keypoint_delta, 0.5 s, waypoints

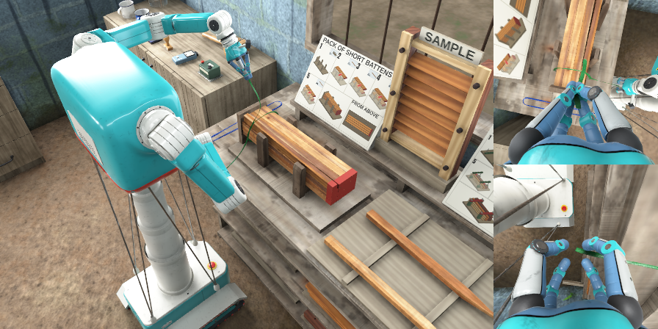R -223 1300 1195, 2 100 2, 99 -2 -13, 32, tips 0 -23 123, 22 0 123, 0 22 123, -22 0 123. L -53 941 1392, 42 84 -35, -1 -38 -93, 0, tips 0 5 125, 6 0 128, 0 -6 128, -6 0 128. Base. Camera 2093, -4 71 70, 100 6 0

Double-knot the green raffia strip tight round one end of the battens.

R539395415468492511476502544t500498500i503500500m500503500r497500500 L364594524544439463549447459t500482489i470500482m500531481r531500482 B500500500
